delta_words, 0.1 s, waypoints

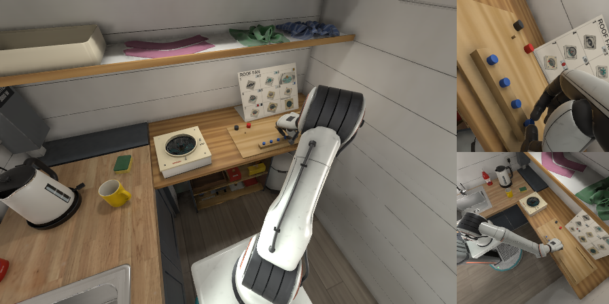R 327 685 765, 28 92 27, -59 -5 80, 0, tips 24 49 154, 26 80 156, 9 61 99, -14 57 88, -30 57 79. Camera 725, 0 73 68, 100 0 0

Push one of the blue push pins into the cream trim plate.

R left 4 up 16 near 1 tipaway 0t501509496i502491496m500500498r500500497l501500500
